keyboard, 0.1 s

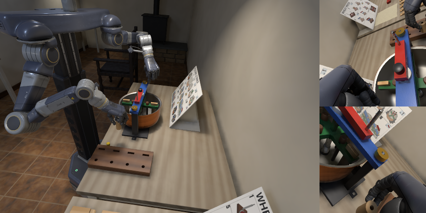R -174 551 627, 0 100 0, 97 0 25, 19, tips 15 29 124, 24 63 126, 6 64 125, -10 42 58, -21 41 52. L -35 453 907, 0 100 0, -42 0 91, 0, tips 21 -44 80, 17 -48 125, 7 -43 74, -10 -40 66, -22 -39 60. Base. Camera 696, 4 57 82, 100 -7 0

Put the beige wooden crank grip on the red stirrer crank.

R> d6 r22 w8 x15
